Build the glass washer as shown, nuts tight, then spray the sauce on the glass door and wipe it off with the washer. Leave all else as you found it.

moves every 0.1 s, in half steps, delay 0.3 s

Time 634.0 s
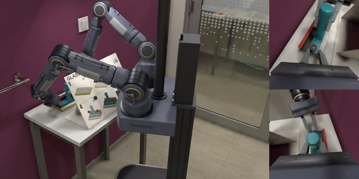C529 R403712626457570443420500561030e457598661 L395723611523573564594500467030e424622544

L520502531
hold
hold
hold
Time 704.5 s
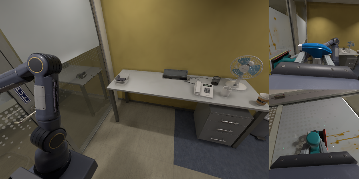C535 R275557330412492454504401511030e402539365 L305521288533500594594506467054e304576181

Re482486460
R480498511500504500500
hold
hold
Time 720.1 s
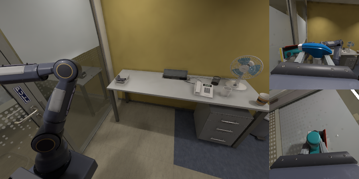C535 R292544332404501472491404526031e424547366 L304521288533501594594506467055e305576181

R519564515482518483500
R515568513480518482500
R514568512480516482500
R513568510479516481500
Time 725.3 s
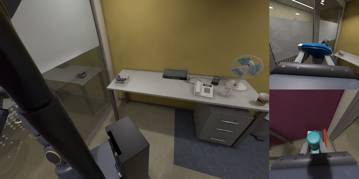C535 R356634241468570436410499544031e369549345 L396521224445501583583505555055e475576158

B454497584
B456497580
B458498579
B459498577
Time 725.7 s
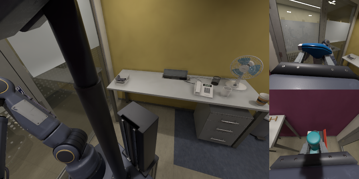C535 R386634230484570430402498520031e372549333 L430521224425501567567505574055e523576181

B460498574
B463498568
B464498567
B467499560
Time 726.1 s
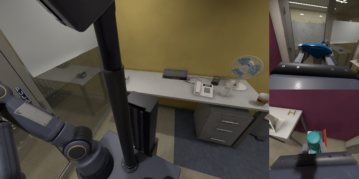C535 R411634227499570428400498499031e377549324 L455521230413501550550505587055e559576211

B470499556
B472499552
B475499546
B478500541
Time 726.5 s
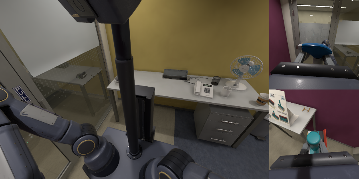C535 R438634230515570430402498478031e383549317 L480521242405501530530505595055e584576242

B481500535
B484500530
B487499523
B491500517
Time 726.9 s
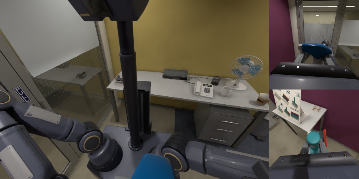C535 R454634234524570432406498465031e387549313 L493521252401501517517505598055e597576267

B494500511
L499498502
hold
hold
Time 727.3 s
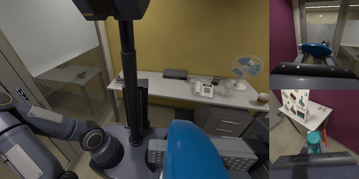C535 R460634237528570434409498460031e390549311 L499521257401501511511506599055e603576281

hold
hold
hold
hold
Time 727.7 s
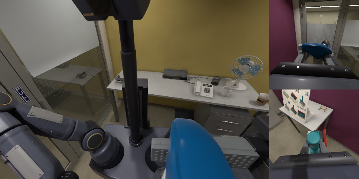C535 R461634237528570434409498459031e391549311 L500521257401501510510505599055e603576282

hold
R505506482500504500500
R514514460500508500500
R525524432500514500500
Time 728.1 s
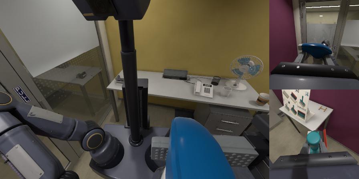C535 R461634237528570434409498459031e391549311 L500521258401501510510505599055e603576282

R531530417500518500500
R536536408500520500500
R534536409500520500500e538568393
R534534409498520499500
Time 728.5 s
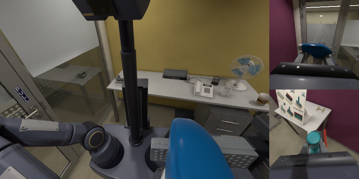C535 R464637229524570433407498464031e389556297 L500521258401501510510505599055e603576282

R534534409498518499500
R535534407500520500500
R533534406500520500500
R533532406498520499500
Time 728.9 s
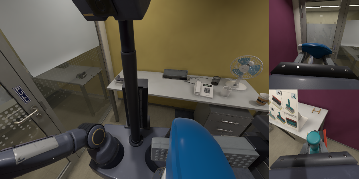C535 R473647206513570430402498480031e397570274 L500521258401501510510505599055e603576282

R532530408498520499500
R532532408498520499500
R532532408497518501500e578568457
R529532413498518499500e580566465
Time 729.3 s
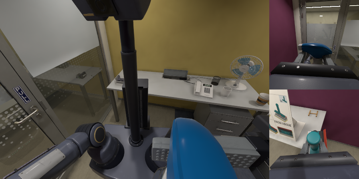C535 R479654188504570429400498492031e411582259 L500521258401501510510505599055e603576282

R526532423498516499500e577562475
R517538445498512499500e563554483
R509548468
R502548485498502499500
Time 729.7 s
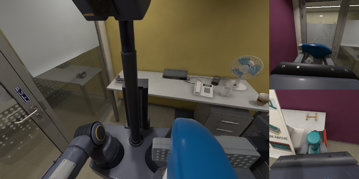C535 R487663166493570429400498508031e428595250 L500521258401501510510505599055e603576282

R500542496
R499532502
R496526502
R496516502
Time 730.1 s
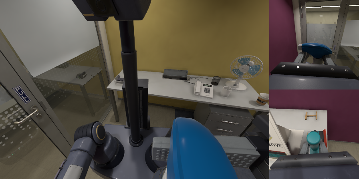C535 R489674159490570429401498512031e438605248 L500521258401501510510505599055e603576282

R498510503
hold
hold
R498510503503500499521
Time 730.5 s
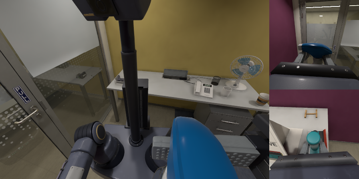C535 R489678159490569429401498512031e439609247 L500521258401501510510506599055e603576282

hold
hold
hold
hold
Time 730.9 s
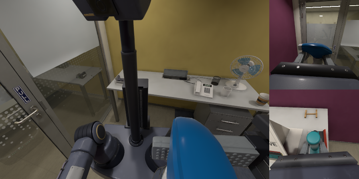C535 R489678159490569429401498512031e439609247 L500521258401501510510506599055e603576282

L497498505
R499494506
R501484514
R502468524 L499498502
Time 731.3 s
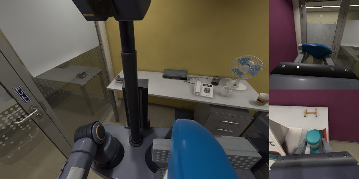C535 R489680159490570429401498512052e439610247 L500521257401501511511505599055e603576282

R503448539 L509498496500498500500
R505434551498500499500 L521498487500494500500
R505428556 L537498475500490500500
R500430560 L549498466500488500500
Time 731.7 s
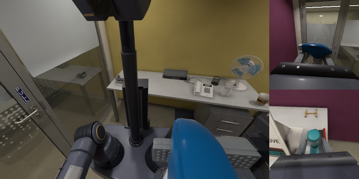C535 R490676163490570429401498512052e438607247 L500521257401501510510505599055e603576282

R486442565 L553498464500486500500
R469452574 L554498462500486500500
R452466581 L551496463500488500500e509510508
R442474585 L551498463500488500500e508502514
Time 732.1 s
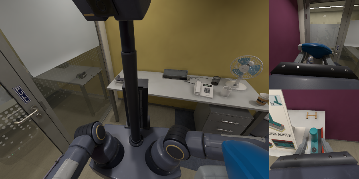C535 R491661175490569429401498512052e432594250 L510521251400501503503505600055e606578285

R439476587501500498500e432460535 L551498463500486500500e507492527
R437476591 L554498462500486500500
R438476589503500499500 L553496464500486500500
R439476587 L554496462500486500500
